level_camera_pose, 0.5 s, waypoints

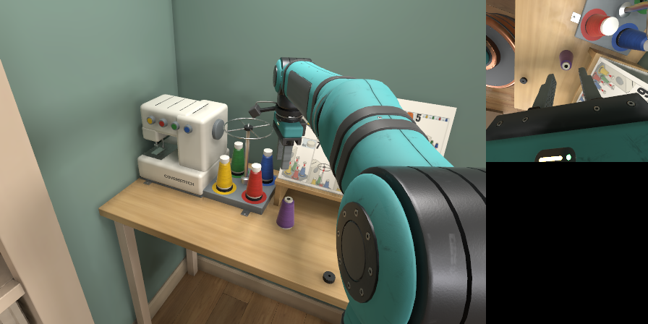R 124 410 705, -1 100 0, -13 0 99, 41. Base. Camera 632, 2 51 86, 100 -4 0
R531603426499600500487500599041 B500500500

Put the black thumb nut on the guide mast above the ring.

R553635388500600500439500579041
